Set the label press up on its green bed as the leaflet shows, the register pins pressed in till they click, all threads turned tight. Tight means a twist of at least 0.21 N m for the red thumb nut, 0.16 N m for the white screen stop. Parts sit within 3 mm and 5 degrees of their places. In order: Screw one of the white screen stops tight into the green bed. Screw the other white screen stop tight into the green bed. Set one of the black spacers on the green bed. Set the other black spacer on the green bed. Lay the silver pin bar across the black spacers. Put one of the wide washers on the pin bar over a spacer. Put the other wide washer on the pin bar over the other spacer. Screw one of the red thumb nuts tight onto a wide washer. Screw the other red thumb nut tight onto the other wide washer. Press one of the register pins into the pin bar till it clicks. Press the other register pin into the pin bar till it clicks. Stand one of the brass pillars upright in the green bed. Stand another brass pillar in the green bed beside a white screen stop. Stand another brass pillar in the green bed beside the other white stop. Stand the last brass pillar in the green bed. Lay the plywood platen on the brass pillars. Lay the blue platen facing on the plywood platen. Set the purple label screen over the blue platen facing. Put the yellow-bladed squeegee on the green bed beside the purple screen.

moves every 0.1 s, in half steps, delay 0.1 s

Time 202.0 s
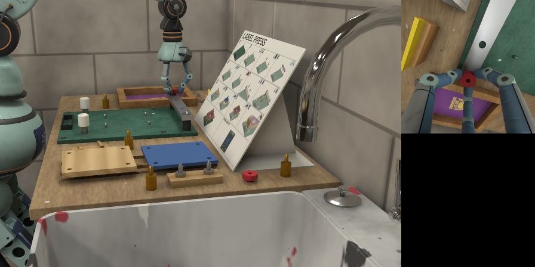C518 R478581612500600500400500495026t500479646i518510646m482510647e416461592

R500500500500550500500i485492492
R500500500500594500500
R500500500500614500500m515490492
R500500500500618500500
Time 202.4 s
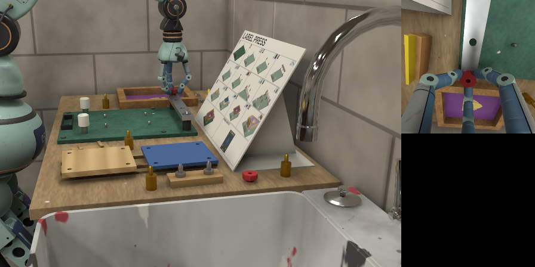C518 R478581612500600500405500531025t500480646i518510646m482511646e416461592

R501500502500618500500
R501500502500618500500
R500500500500620500500
R500500500500618500500
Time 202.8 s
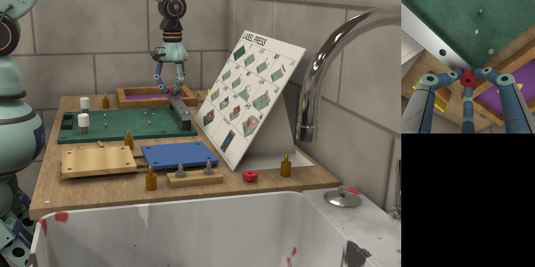C518 R478581612500600500465500594025t500480646i519509646m483511646e416461592

R500500500500618500500i484494493
R502500499500618500500
R502500499500620500500
R502500499500620500500
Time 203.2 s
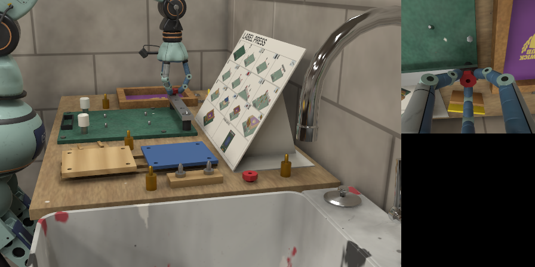C518 R478581612500600500560500580025t500480646i518510646m482511646e416461592

R500500500500620500500
R500500500500618500500
R502500499500620500500
R502500499499618498500
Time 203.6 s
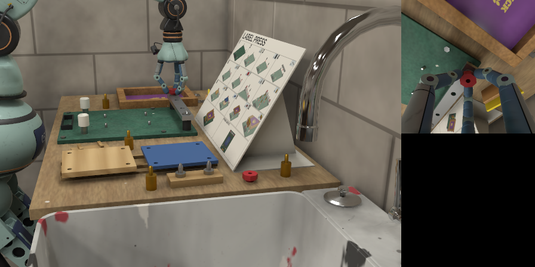C518 R478581612499600500600501502025t500480646i518510646m482511646e417461592

R500500500499618498500
R499500498502620499500
R499500498502620499500
R500500500500618500500i484493492m514489492
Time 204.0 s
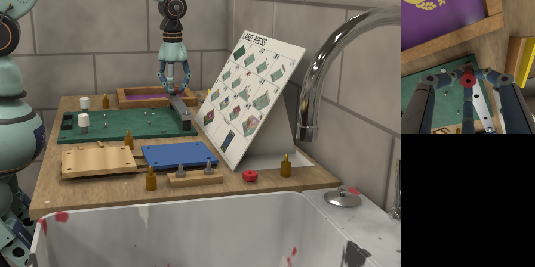C518 R478581612500600501564501424025t500480646i518510646m482510646e416461592

R500500500498620501500
R500500500500618500500
R500500500500618500500
R499500498500618500500
